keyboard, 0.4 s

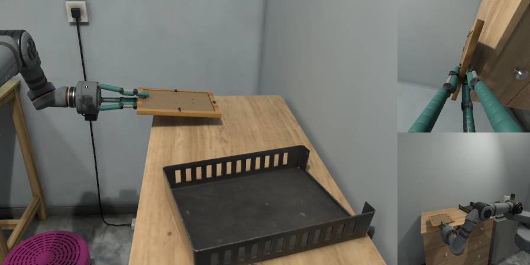R -169 443 1060, 99 9 12, 6 49 -87, 21. Base. Camera 500, 0 47 88, 100 0 0

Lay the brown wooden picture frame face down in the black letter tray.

> d31 r59 s56 k1 q1 j8 x20
